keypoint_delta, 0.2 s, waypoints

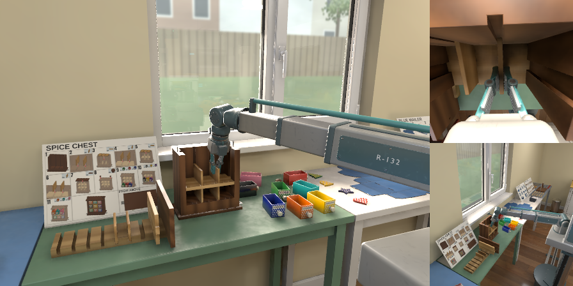R 1 357 1083, -11 95 29, 94 0 35, 7. Base. Camera 1318, 0 23 97, 100 0 0

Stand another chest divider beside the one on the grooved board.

R500504500487500497511500506 B500500500
